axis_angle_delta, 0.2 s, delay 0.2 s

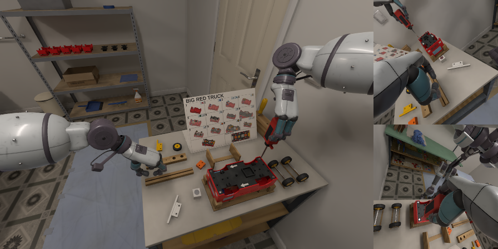R 607 -320 277, 0 0 -100, -96 27 0, 38, tips 23 26 153, 34 81 155, 8 88 154. L 517 151 116, 0 -1 -100, -12 99 -1, 4, tips 24 -41 134, 27 -76 136, 9 -54 93. Base. Camera 194 2 664, 76 2 -66, 2 -100 0

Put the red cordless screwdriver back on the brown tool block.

right position: 0.2 -0.1 1.9; rotation: -0.01 0.03 -1.00 2.0; gripper: 2.3; thumb: 0.2 3.4 -1.0; index: -0.3 -1.8 -0.5; middle: 0.0 -1.5 -0.5
left position: 0.0 0.0 0.0; thumb: 0.0 0.0 0.0; index: 0.0 0.0 0.0; middle: 0.0 0.0 0.0
base: 0.0 0.0 0.0
